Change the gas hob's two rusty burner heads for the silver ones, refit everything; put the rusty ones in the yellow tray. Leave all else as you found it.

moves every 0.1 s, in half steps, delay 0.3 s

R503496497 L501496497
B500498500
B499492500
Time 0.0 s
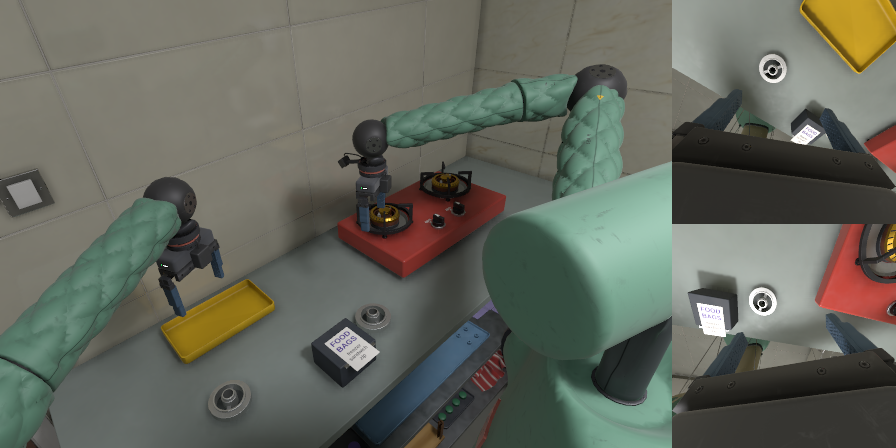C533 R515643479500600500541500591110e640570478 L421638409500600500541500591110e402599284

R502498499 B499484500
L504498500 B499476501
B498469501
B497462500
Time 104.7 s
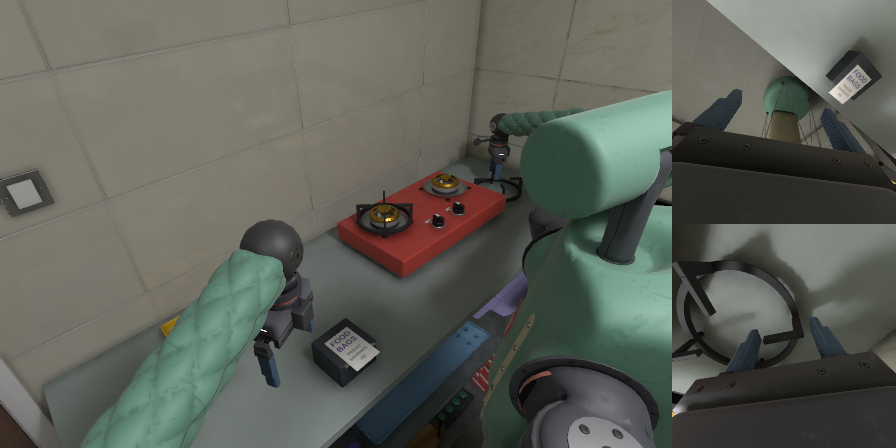C533 R652702642500600500509500600068e684611525 L472638367500600500540500592110e434603248

R501496497500500500490
R501480497500500500490
R501456497
R500424496
R498400494
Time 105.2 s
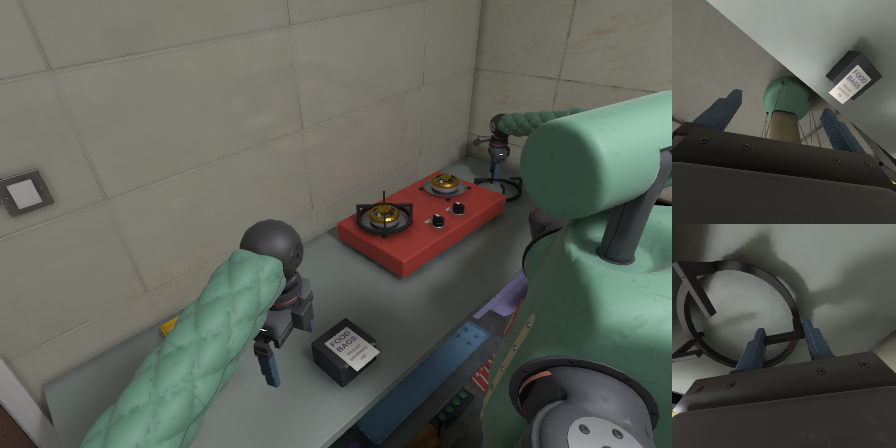C533 R652702642500600500509500600050e684611525 L472638367500600500540500592110e434603248

R488390492
R473400485
R452412480
R433430474
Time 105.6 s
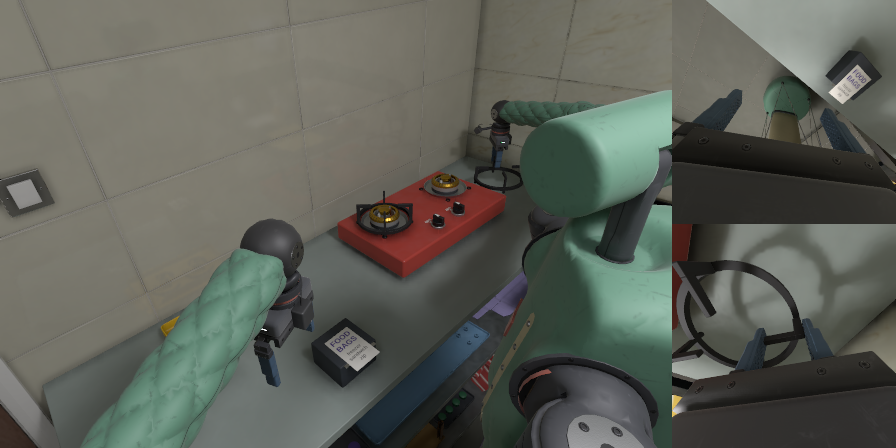C533 R652686642500600501508499600050e687608522 L472638367500600500540500592110e434603248

R420442468e487506511
R415448466498502501500
R413450466
R412456465
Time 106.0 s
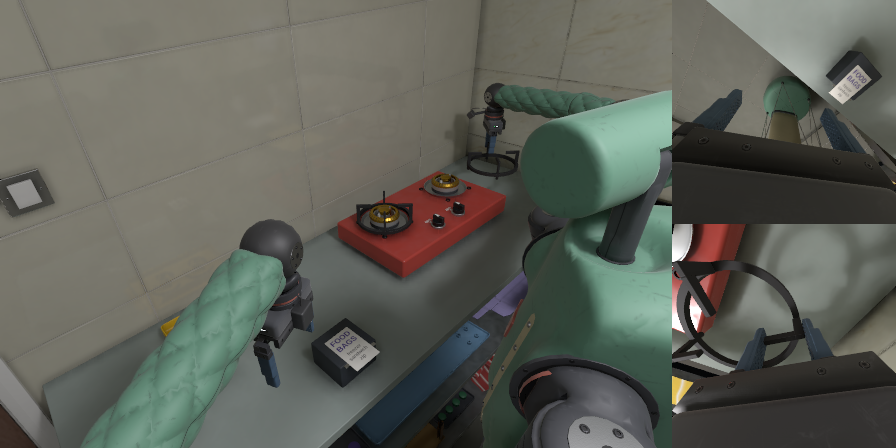C533 R642671639500600501509499600050e689605520 L472638367500600500540500592110e434603248

R409468461
R407482462
R408490464
R415498466
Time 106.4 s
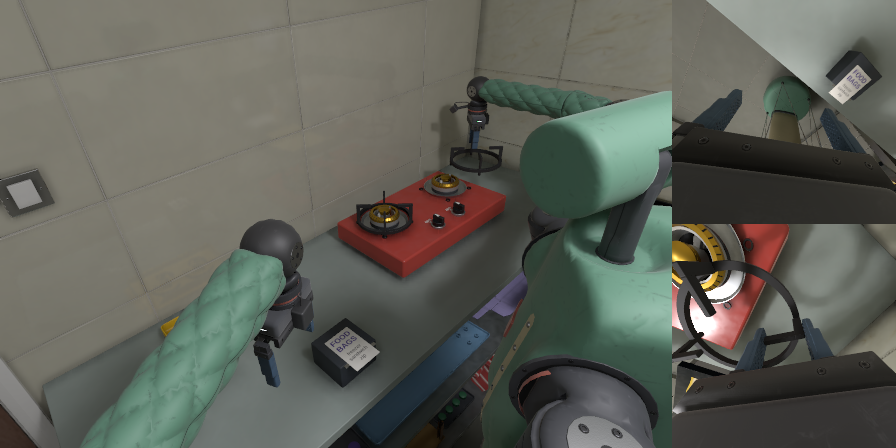C533 R621662631500600501510499599050e687605521 L472638367500600500540500592110e434603248

R429508469
R443524474
R461538481
R474552486
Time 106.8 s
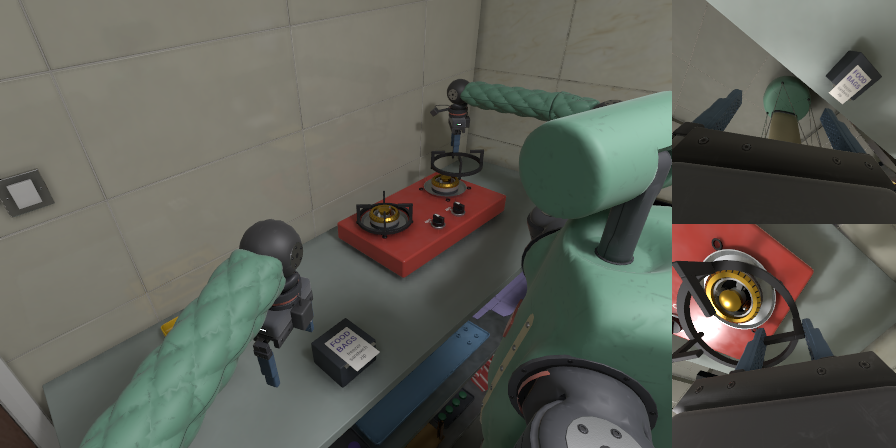C533 R601662624500600501510499599050e683606525 L472638367500600500540500592110e434603248

R488546492e481518513
R498528494
R500506496
R502498495
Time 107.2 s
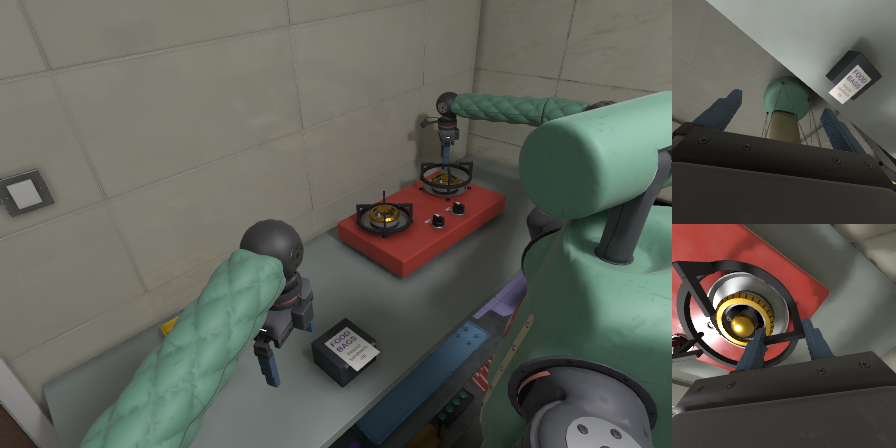C533 R593673621500600502510498599050e680607527 L472638367500600500540500592110e434603248

hold
hold
R501490497496500501500
hold
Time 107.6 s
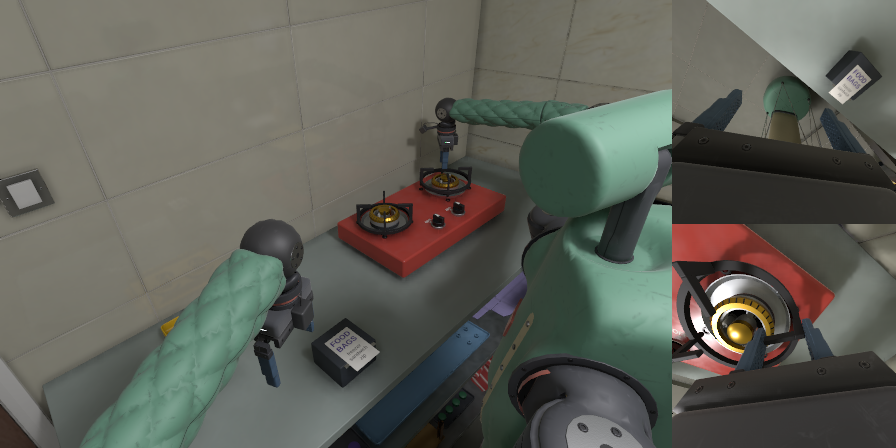C533 R593676621500600501510499600050e680608527 L472638367500600500540500592110e434603248

R500492496496500500500
hold
hold
R501504497496498500500
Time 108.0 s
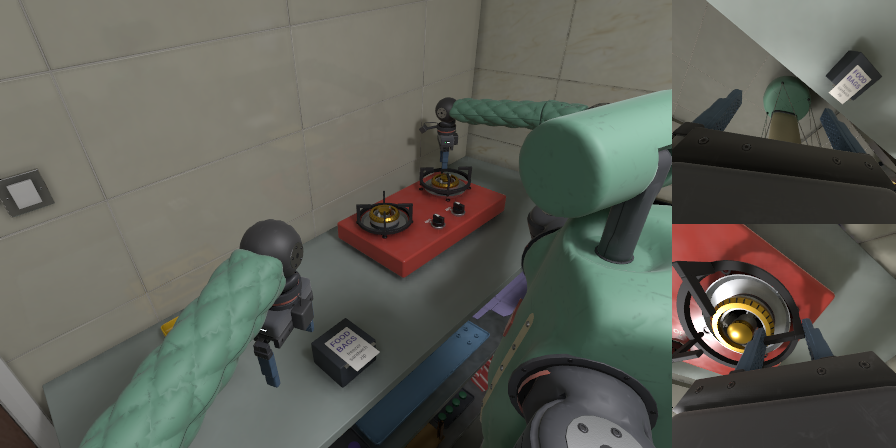C533 R593676621500600501510499600050e679609527 L472638367500600500540500592110e434603248

R502516499
R501518497496498500500
R501512497
R500502496
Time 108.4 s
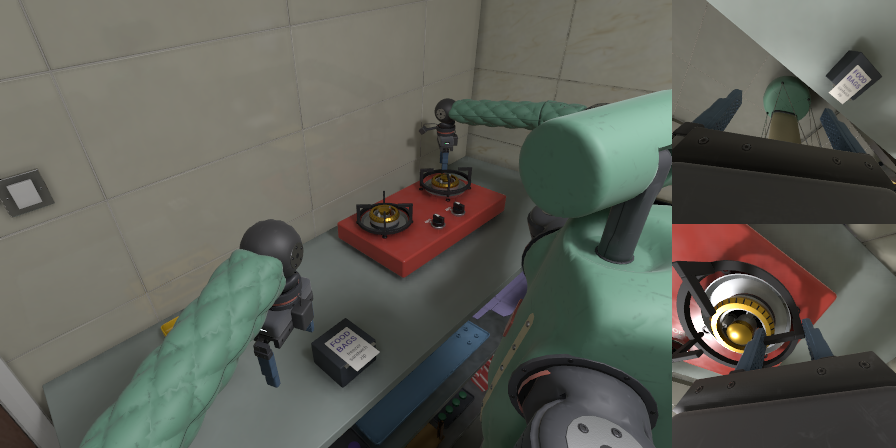C533 R593678621501600499508500600050e679609528 L472638367500600500540500592110e434603248

hold
hold
hold
R501498497498500501518
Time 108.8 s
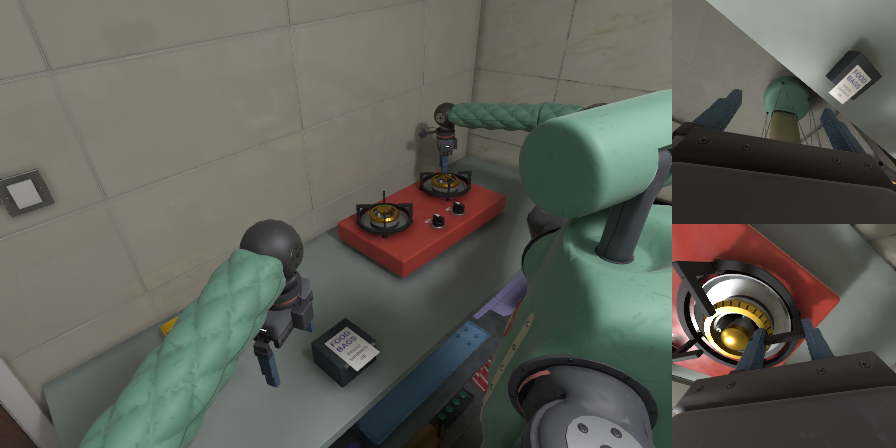C533 R593681621501600499508501600050e678609528 L472638367500600500540500592110e434603248

hold
hold
R501498497
R500492496
R500468496
